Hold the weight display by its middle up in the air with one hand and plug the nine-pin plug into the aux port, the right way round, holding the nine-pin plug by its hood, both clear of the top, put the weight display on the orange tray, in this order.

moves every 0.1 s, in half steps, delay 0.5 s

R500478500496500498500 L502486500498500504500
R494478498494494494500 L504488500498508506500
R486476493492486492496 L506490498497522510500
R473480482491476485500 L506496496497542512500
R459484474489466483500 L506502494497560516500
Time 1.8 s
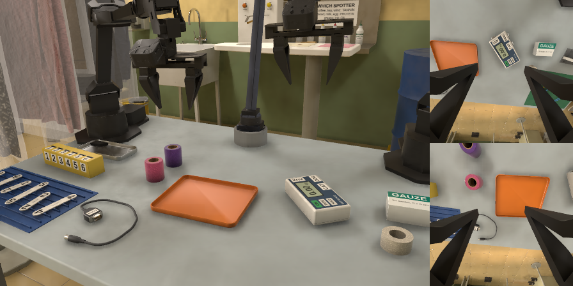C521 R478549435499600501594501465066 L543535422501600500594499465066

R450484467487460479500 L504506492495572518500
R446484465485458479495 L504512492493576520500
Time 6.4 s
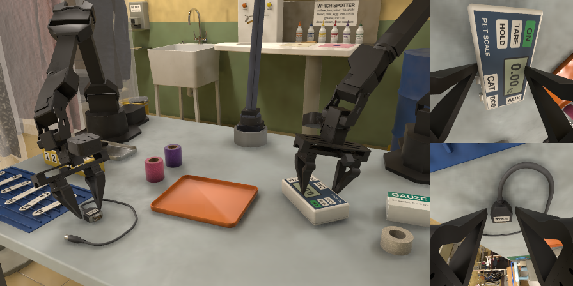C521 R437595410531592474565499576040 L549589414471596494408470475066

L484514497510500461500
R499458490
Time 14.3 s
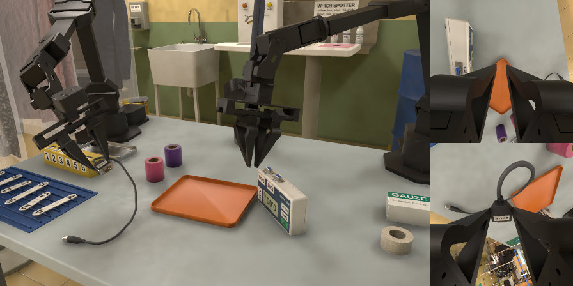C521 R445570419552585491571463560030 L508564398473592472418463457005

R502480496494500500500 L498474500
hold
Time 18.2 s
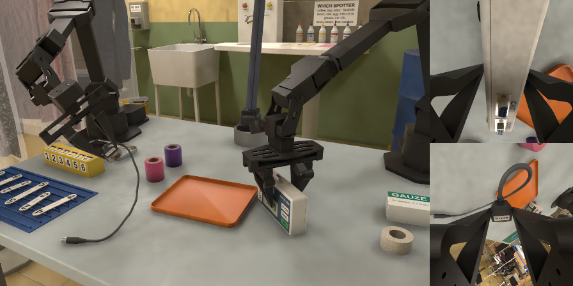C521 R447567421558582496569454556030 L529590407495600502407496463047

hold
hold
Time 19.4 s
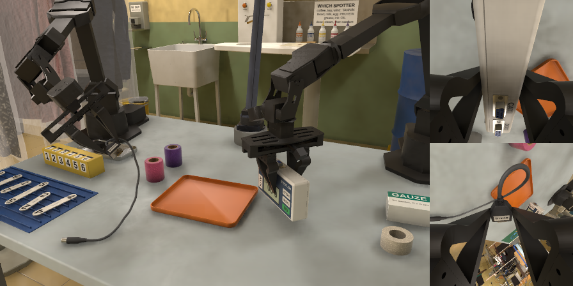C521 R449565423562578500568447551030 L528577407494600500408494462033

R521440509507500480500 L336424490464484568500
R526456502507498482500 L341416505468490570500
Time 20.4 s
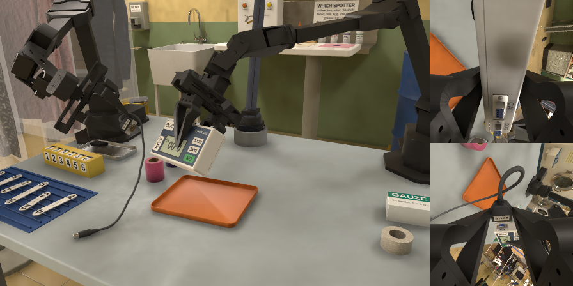C521 R457555426577563511556426538030 L481554399444570455446428456033

hold
R511490485490500499500 L496458500
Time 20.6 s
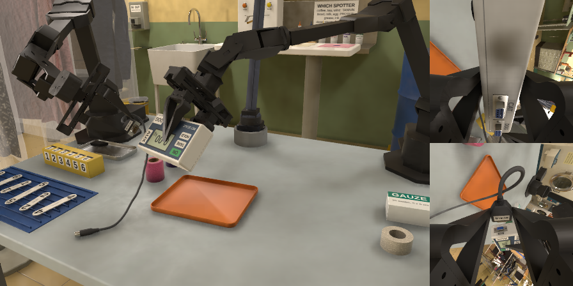C521 R458556426577563511555426538030 L478554400442567454448426458033

R516496473484500501500 L500452500
R520500463480500503500 L500450498497500510500
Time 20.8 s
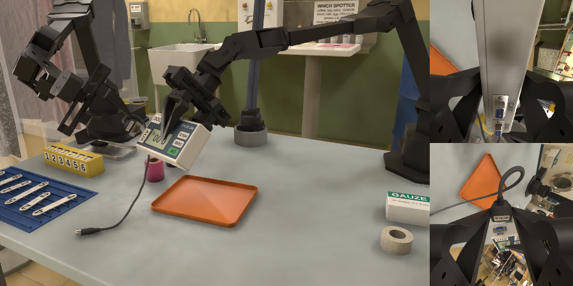C521 R458556425577563511555426539030 L478553400441567454448425458033

R522500463478500503500 L500450498
R520498467
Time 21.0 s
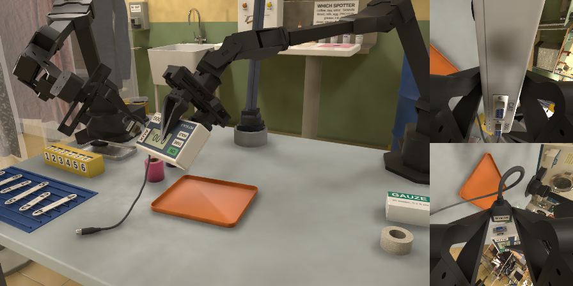C521 R458555425577563511555426539030 L478553400441566454449425458033

R518494473486498501500
R513490479
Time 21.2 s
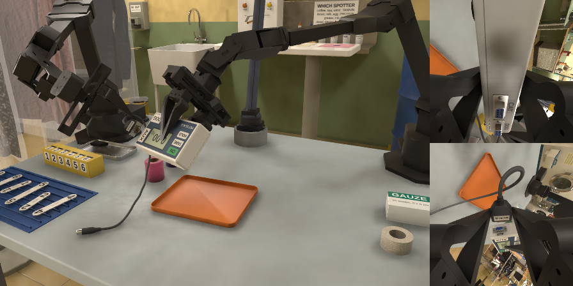C521 R459556424577563511555426539030 L478553400441566454449425458033

hold
hold
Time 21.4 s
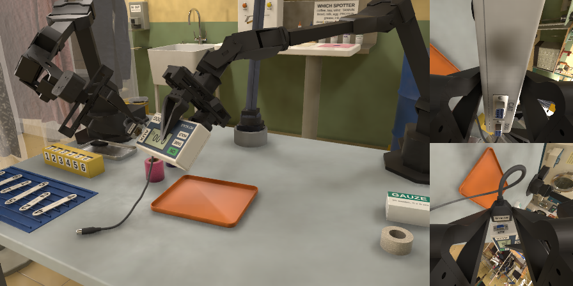C521 R460557423576564508556428542030 L478553400441567454448425458033

hold
hold
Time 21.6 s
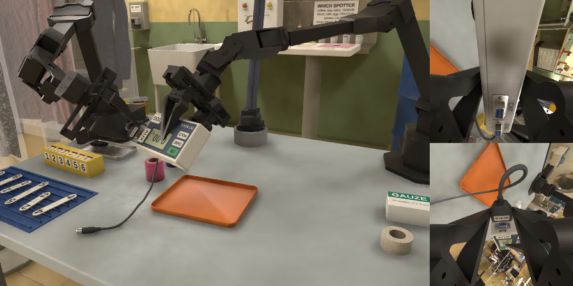C521 R461558420576565506556430545030 L478553400441567454448425458033

R508482492494500498500
R510480493492498498500
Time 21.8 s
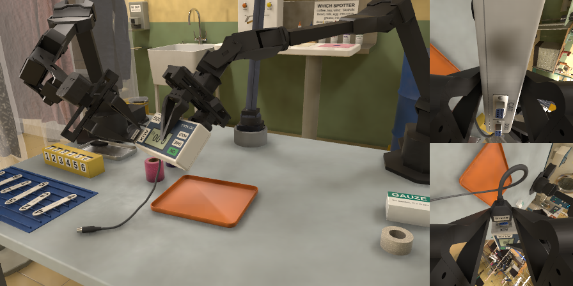C521 R462558419575566505557431546030 L478553400441567454449425458033

R513478491
R513480489492498498500
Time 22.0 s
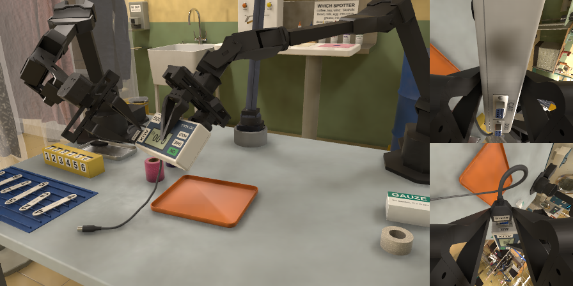C521 R462558418575566505557432546030 L478553400441567454449425458033

R511480489492498498500
R511482489
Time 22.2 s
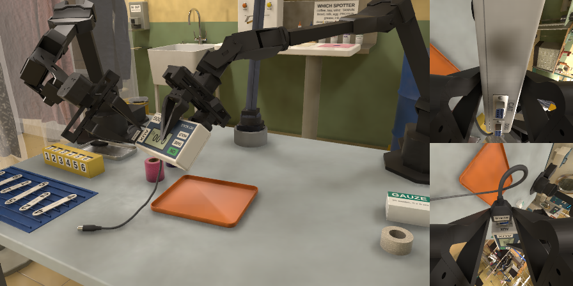C521 R462558418575566505557432546030 L478553400441567454449425458033

hold
hold
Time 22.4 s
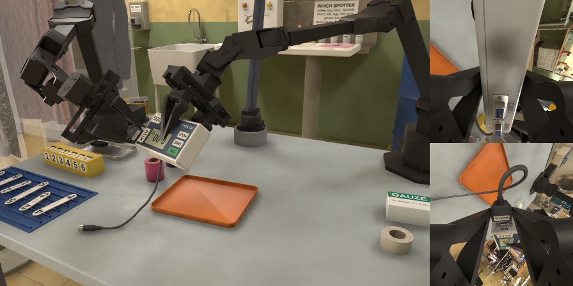C521 R462558418575566505556432547030 L478553400441567454449425458033

hold
hold
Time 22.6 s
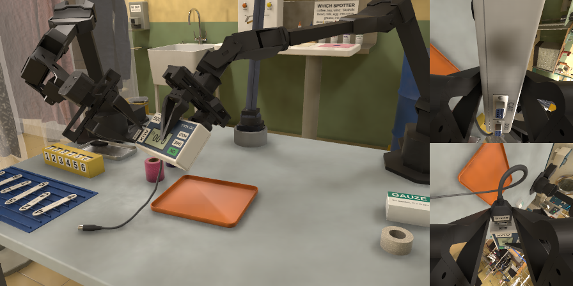C521 R463558418575566505556432547030 L478553400441567454449425458033

R512470495492500494500 L488450529501506512500
R518458495491502489500 L479450557503510514500
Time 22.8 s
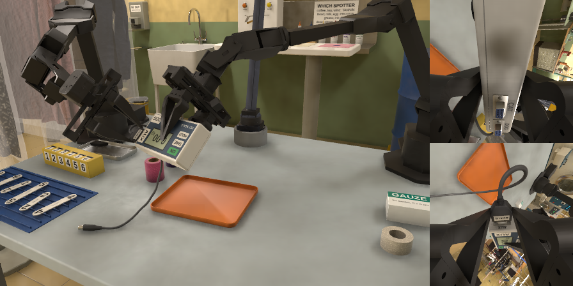C521 R463558417575566505556432548030 L478553400441567454449425458033

R526452494491502487500 L469452584507514516500
R532448494489504485500 L462452606509518517500
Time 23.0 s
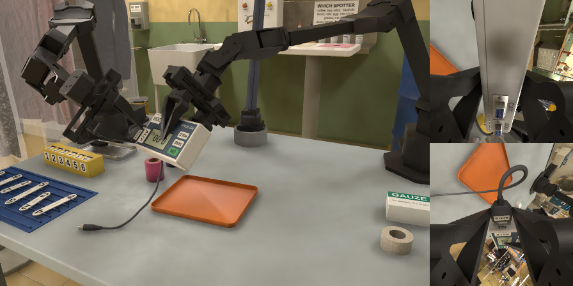C521 R463558417575566505556433548030 L478553400441567454449425458033

R537448492489504485500 L457454622509520517500
R539446492489504483500 L454454632509522517500
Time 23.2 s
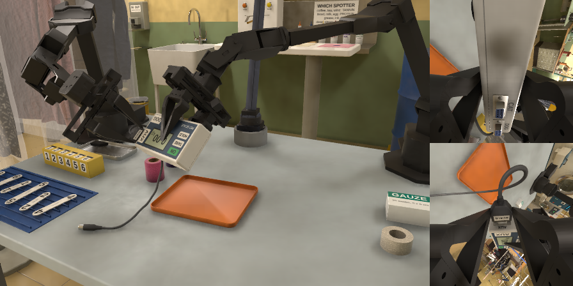C521 R463558417575566505556433548030 L478553400441567454449425458033

R539446492 L454452632509522517500
R536448494489500487500 L457452626
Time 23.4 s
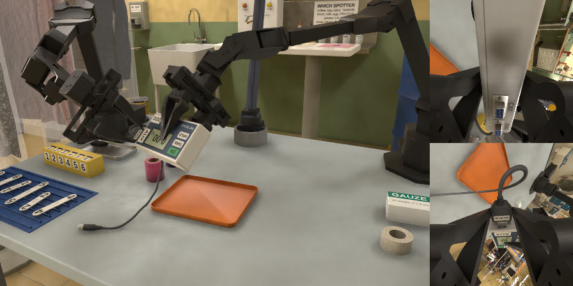C521 R463558417575565505556432548030 L478553400441567455449425457033

R526456498488500491500 L473452589501518512500
R514464501490498495500 L489450545495510510500
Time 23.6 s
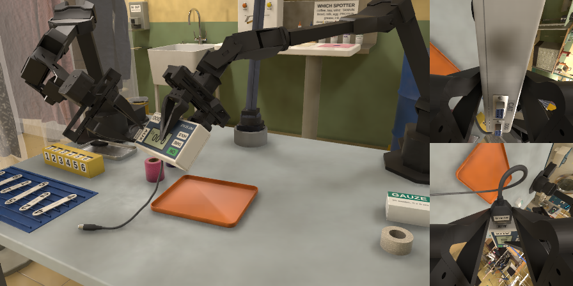C521 R463557417576565504555432548030 L477553400440567455450425456033

R504470502492496500500 L502450508490504505500
R496474504494496504500 L513448477488500503500
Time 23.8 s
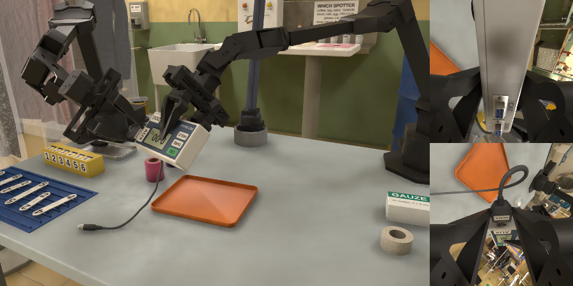C521 R464557417577564504555431547030 L477553401440567456450426456033

R494476504 L516448469488500503500
R494474502 L514448469
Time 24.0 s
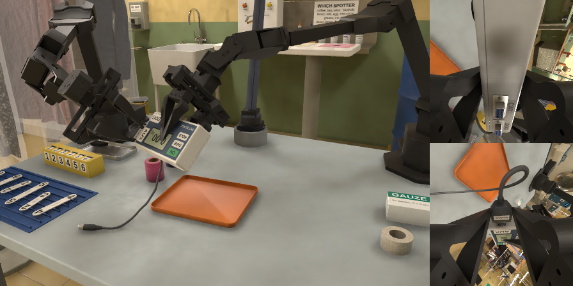C521 R464557416577564503555431547030 L477553400440567456451426454033

R498472500 L509448481494498508500
R500468500492500498500 L502448492496500508500
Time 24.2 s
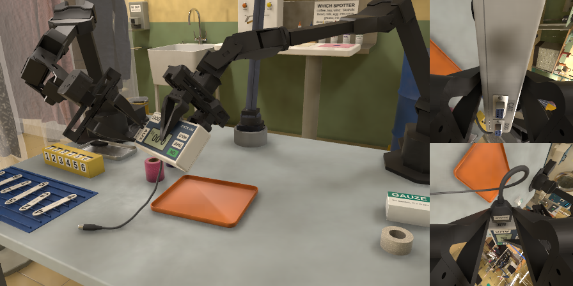C521 R464557416577564503555431547030 L477554400440567456451426455033

L502450496
R502468498
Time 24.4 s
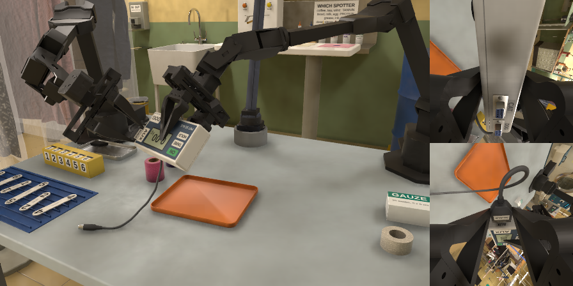C521 R464557417576565504555432548030 L477553401440567455450425456033

hold
hold
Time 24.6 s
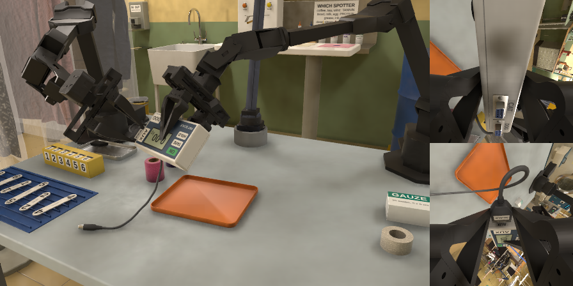C521 R464557417576565504555432548030 L477553401440567455449425457033

R502468500492500498518
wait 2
R498466500492500498509
R484446501490500497500
R464424504488500497504
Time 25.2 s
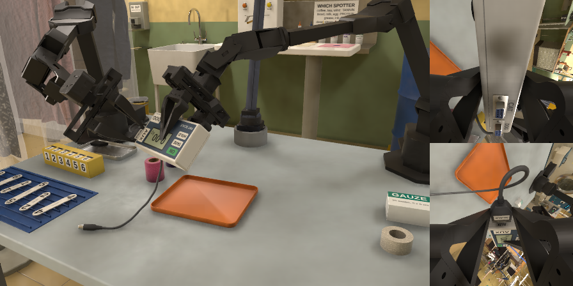C521 R464557417576565504555432548031 L477553401440567455449425457033

R431408518490504497500
R404396534490510497505 L500452498
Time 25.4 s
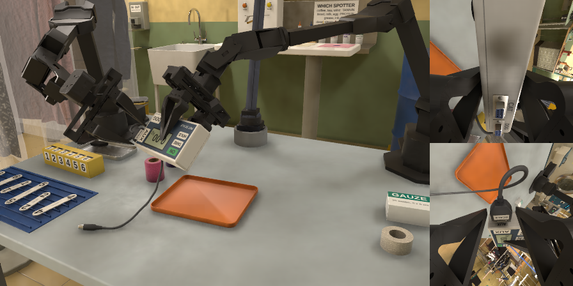C521 R464557417576565504555432548048 L478554401441567455449426457033

R384396561492518498500 L504474506502490504500
R375406587496526498505 L507500518510476499500
